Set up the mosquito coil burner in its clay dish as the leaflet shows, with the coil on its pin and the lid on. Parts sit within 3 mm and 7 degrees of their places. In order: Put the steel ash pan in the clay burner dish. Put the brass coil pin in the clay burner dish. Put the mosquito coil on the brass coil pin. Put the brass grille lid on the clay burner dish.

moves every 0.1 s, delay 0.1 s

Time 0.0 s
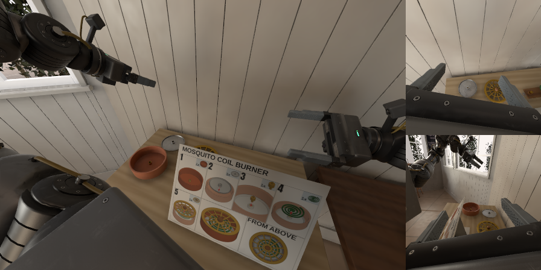C540 R553554320406507535531470590110e635587246 L448538372540550577581520445110e366522300

hold
R500498500 L500498500
R500492500e500492500 L500492500e500492500
R500484500e500484500 L500484500e500484500
R500477499e500477500 L500477499e500477500
R500472499e500473501 L500471499e501473498
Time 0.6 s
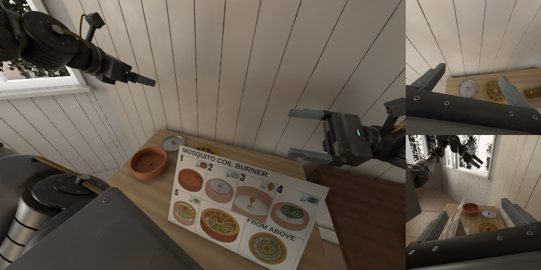C540 R553554320406507535531470590110e634586246 L448538372540550577581520445110e366522299

R500471499e500473501 L500471499e501473498
R500474500e500475501 L500474500e500475499
R500475500e500476500 L500475500e500476500
R500476500e500476500 L500476500e500476500
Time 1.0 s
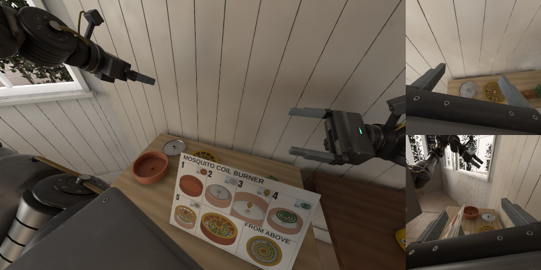C540 R553553320406507534531470590110e635586247 L448536372540550577581520445110e366521299

R500476500e500476500 L500476500e500476500
R500477500e500477500 L500477500e500477500
R500478500e500478500 L500478500e500478501
R500478500e500478500 L500478500e500478501
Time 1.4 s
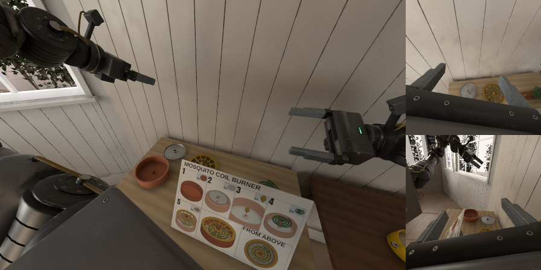C540 R553553320406507534531470590110e635586247 L448536372540550577581520445110e366521299

R500481500e500479499 L500481500e499480502
R500487500e500484498 L500486500e499485502
hold
hold
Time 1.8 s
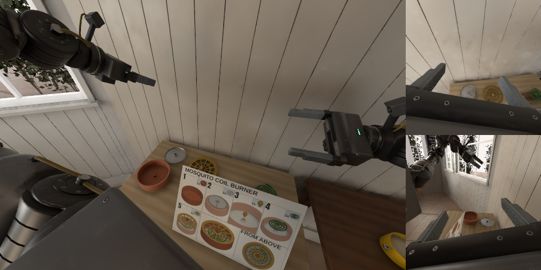C540 R553554320406507535531470590110e635586247 L448537372540550577581520446110e366522300

hold
hold
hold
R500499499 L501506503498500500495
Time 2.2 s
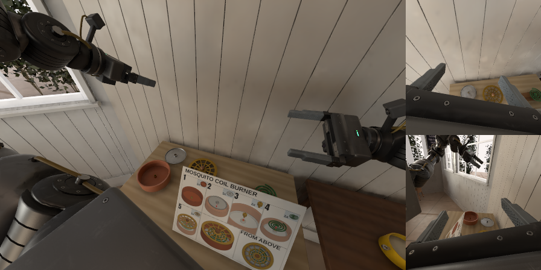C540 R553554320406507535531470590110e635587246 L448538372540550577581520445110e366522300

L501514509496500500491
L503528517494501501500
L503539524492501501496
L503549526491501502500
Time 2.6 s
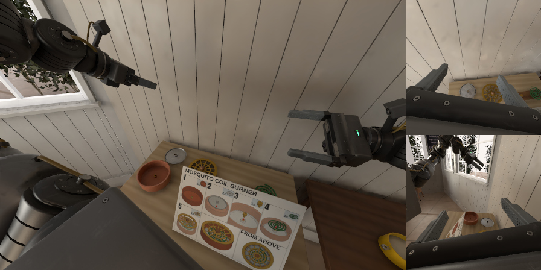C540 R553554320406507535531470590110e635587247 L448543375540553575581518444101e366524304

L503554526490501502495
L503556523491501502500
L503556521492501501496
L503557519493500501500
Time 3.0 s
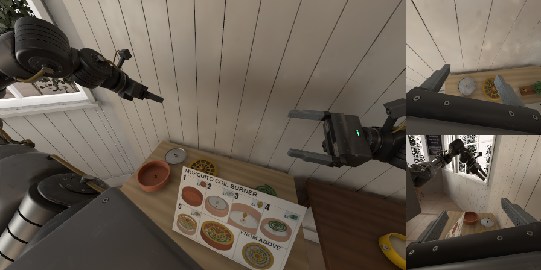C540 R553554320406507535531470590110e635587246 L450562384540563567580512441092e368534315

L502557518493500502495
L502558517493500502500
L502557515493500502496
L502558514494500502500
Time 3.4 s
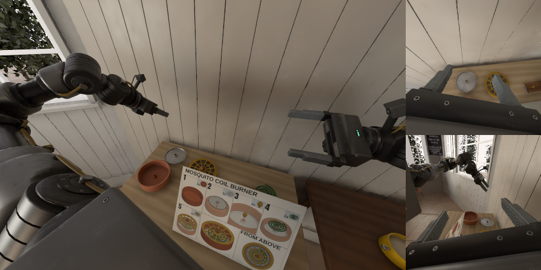C540 R553554320406507535531470590110e635587246 L451584392539570560579508440083e370545323

L501558513494500502495
L501559512495500502500
L501559511495500502496
L501560510495500502500
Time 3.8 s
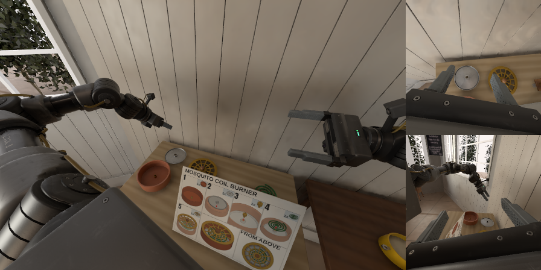C540 R553554320406507535531470590110e635587246 L451607397537575554579505439074e373552328

L501558509495500502495
L501559507495500502500
L500559506495500502496
L500559506495500502500
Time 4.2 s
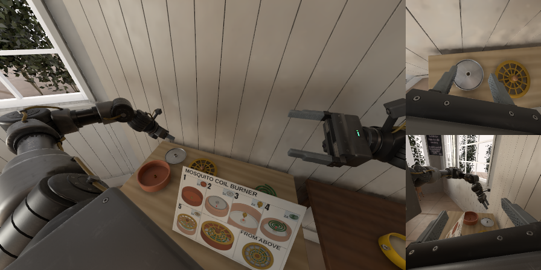C540 R553554320406507535531470590110e635587246 L452629401535580549579503438065e377564333

L500559505496500501491
L501554503497500501500
L500548502497500501500
L500535501498500501500
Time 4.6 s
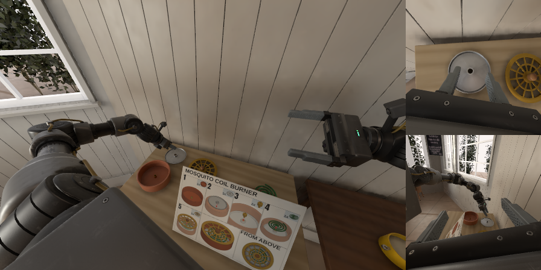C540 R553554320406507535531470590110e635587246 L452652403534583544579500438052e381577335

L500524500
L500511500500499501500
hold
hold
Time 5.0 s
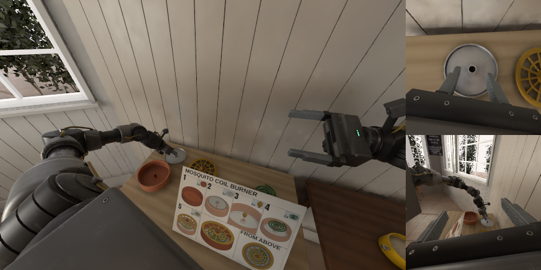C540 R553554320406507535531470590110e635587246 L452663403533585542579500438052e384583336

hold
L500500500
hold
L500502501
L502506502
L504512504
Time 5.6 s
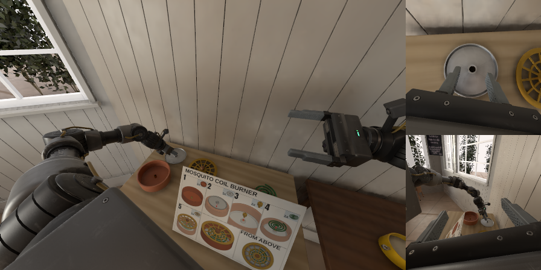C540 R553554320406507535531470590110e635587246 L452663403532585542579500439052e384584336

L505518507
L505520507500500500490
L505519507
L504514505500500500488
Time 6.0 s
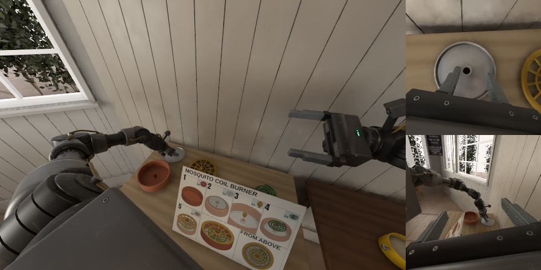C540 R553554320406507535531470590110e635587246 L453669406532585542579500439048e387589337

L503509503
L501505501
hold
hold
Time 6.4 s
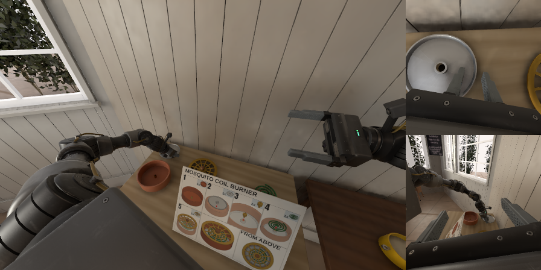C540 R553554320406507535531470590110e635587246 L454673407533585542579500439036e389592337

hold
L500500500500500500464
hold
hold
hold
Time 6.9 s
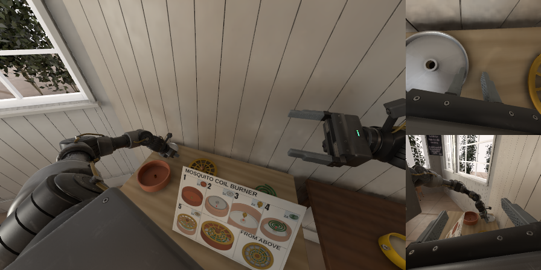C540 R553554320406507535531470590110e635587246 L454673407532585542579500439026e390592337

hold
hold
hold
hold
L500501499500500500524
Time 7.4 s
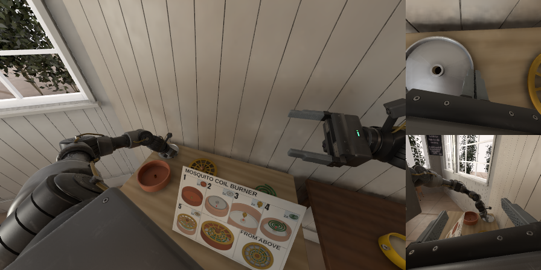C540 R553554320406507535531470590110e635587246 L454673407532585542579500438002e389592338

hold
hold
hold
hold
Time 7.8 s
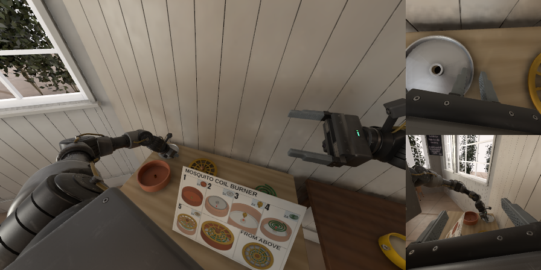C540 R553554320406507535531470590110e635587246 L454673407532585542579500438026e389592337

hold
L500495500500500500526
L500488500
L493478503
L482470508
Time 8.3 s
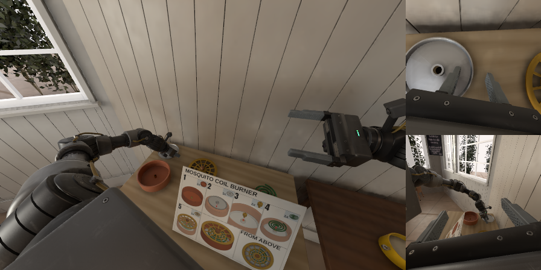C540 R553554320406507535531470590110e635587246 L454671407532585542579500438052e389591337

L469470513
L461478516
L463492515
L474502511
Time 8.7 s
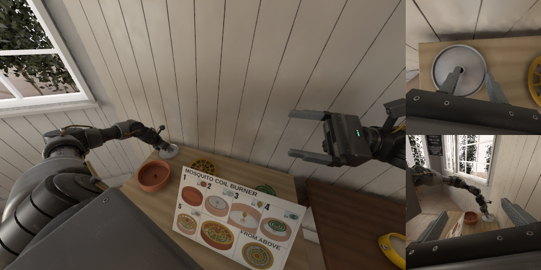C540 R553554320406507535531470590110e635587247 L443661412532585542579500438052e384583337

L487506506
hold
L499501500
L500500499
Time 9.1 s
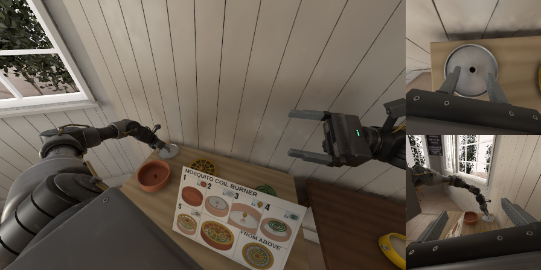C540 R553554320406507535531470590110e635587246 L438663414533585542579500438052e383581336

hold
L500501500
L501504502
L503509503
L505515505
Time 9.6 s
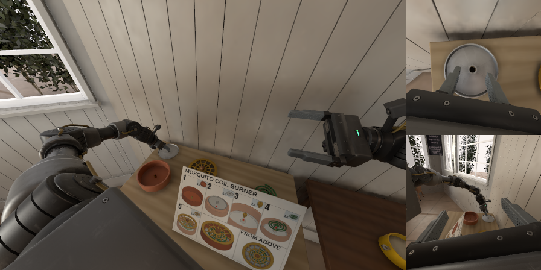C540 R553554320406507535531470590110e635587246 L438663414532585542579500438052e384582336

L505520507500500500490
L505520507
L504516506500500500484
L503511503
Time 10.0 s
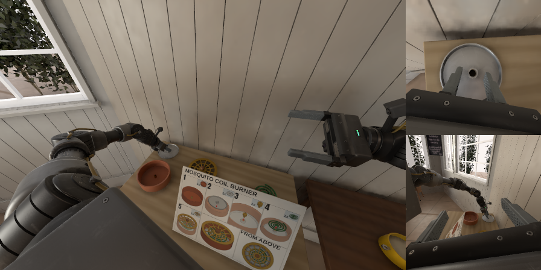C540 R553554320406507535531470590110e635587246 L439670416533585542579500438042e387587338

L503507502
hold
hold
hold
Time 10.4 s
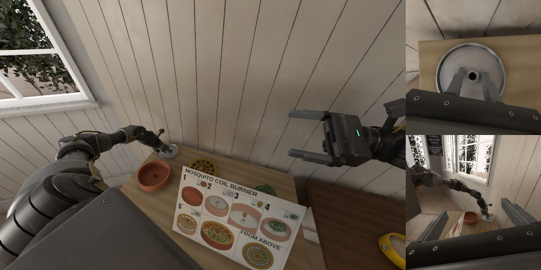C540 R553554320406507535531470590110e635587246 L440673418533585542579500438036e390590338

L500500500500500500464
hold
hold
hold
hold
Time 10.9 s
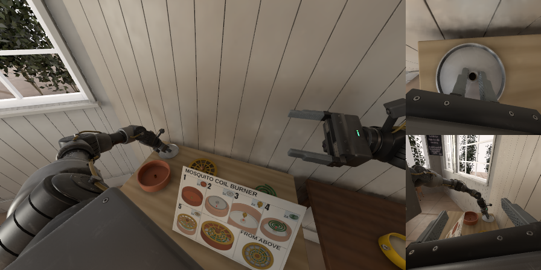C540 R553554320406507535531470590110e635587246 L440673418533585542579500438023e390590338

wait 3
L499494499
L499486498500499500500
L498474493500497500500
L497466485500495500500
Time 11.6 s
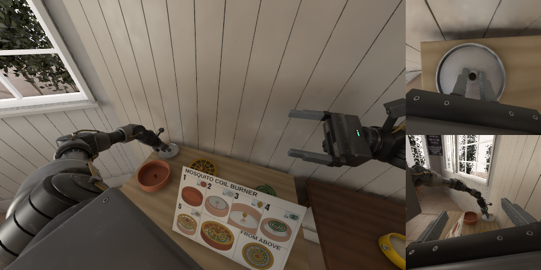C540 R553554320406507535531470590110e635587246 L440670417532585542579500439023e389589338

L495462472500492500500
L493463460500490500500
L492467450500489500500
L491474445500489499500
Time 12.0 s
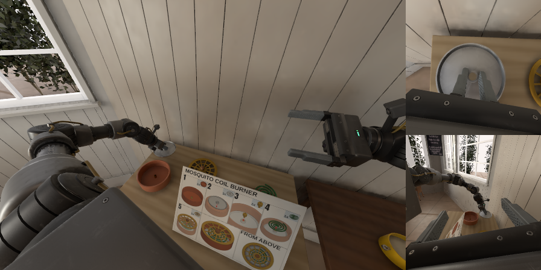C540 R553554320406507534531470590110e635587246 L438656406527585546586501448023e380576334

L491482442500489499500
L491489440499488500500
L490499440499488500500
L490508443500488500500
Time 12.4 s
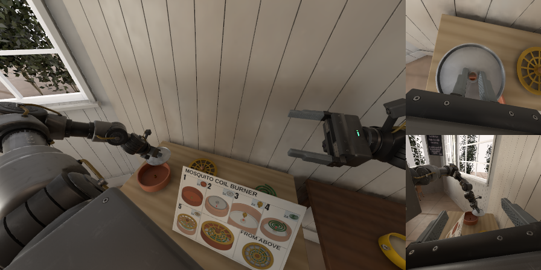C540 R553554320406507534531470590110e635587246 L435650384520585549593500462023e373556329

L491520452500489500500
L494529464500491500500
L496533480499494500500
L498530491500497500500
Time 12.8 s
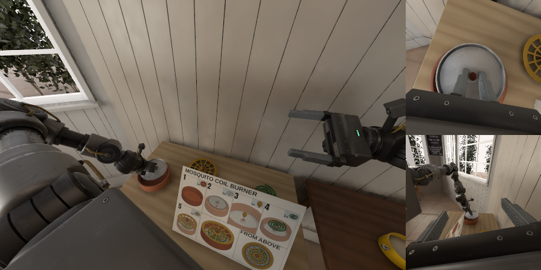C540 R553554320406507534531470590110e635587247 L432658367513585551597500475023e373554328

L499522498
L500515498
L500507500
hold
